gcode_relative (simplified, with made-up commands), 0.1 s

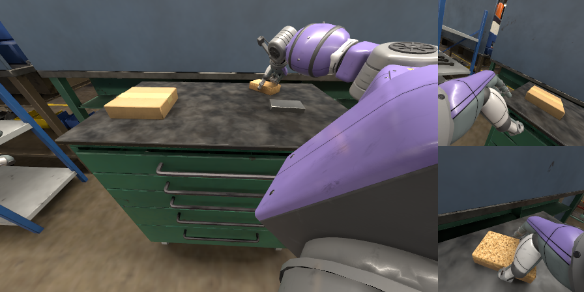R 422 -755 1007, 43 -9 -90, -22 -98 0, 50, tips 16 7 125, 15 98 126, 6 45 62, -10 43 56. L 558 12 1075, 8 -86 -51, -97 4 -23, 40, tips 15 -8 125, 15 -82 126, 6 -44 74, -10 -40 66. Camera 164 -67 1223, 47 -61 -64, -79 -61 0

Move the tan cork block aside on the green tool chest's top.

T1 G91 G1 X0.3 Y0.3 Z4.1 A0.0 B0.0 C0.2 S53.2
T2 G91 G1 X7.7 Y-10.2 Z0.5 A-0.2 B0.6 C-0.1 S31.6
T2 M100 (thumb) 0.5 -5.8 -0.9
T2 M100 (index) 1.0 9.5 -1.5
T2 M100 (middle) -0.3 0.0 -2.1
T2 M100 (ring) 0.0 0.0 -1.0
